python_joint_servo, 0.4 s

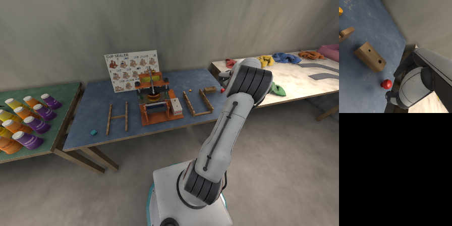R joints 44 35 79 20 32 -77, 648 -506 70, 1 -34 -94, 100 -3 2, 29, tips 21 31 177, 21 102 178, 9 61 106, -14 57 94, -30 55 85. Torso joints 336. Base. Head -15 50. Camera 16 135 658, 62 -16 -77, -26 -97 0
arm.servo_j([0.767, 0.612, 1.381, 0.344, 0.557, -1.351])
arm.gripper.move(0.029)
arm.move_thumb(0.021, 0.031, 0.177)
arm.move_index(0.021, 0.102, 0.178)
arm.move_middle(0.009, 0.061, 0.106)
arm.move_ring(-0.014, 0.057, 0.094)
arm.move_little(-0.030, 0.055, 0.085)
torso.move(0.336)
base.move(0.000, 0.000, 0.000)
head.move(-0.261, 0.874)

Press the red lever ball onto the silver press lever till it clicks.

arm.servo_j([0.768, 0.662, 1.369, 0.392, 0.518, -1.383])
arm.gripper.move(0.030)
arm.move_thumb(0.021, 0.030, 0.176)
arm.move_middle(0.008, 0.062, 0.106)
arm.move_ring(-0.014, 0.058, 0.094)
arm.move_little(-0.030, 0.056, 0.084)
head.move(-0.259, 0.873)
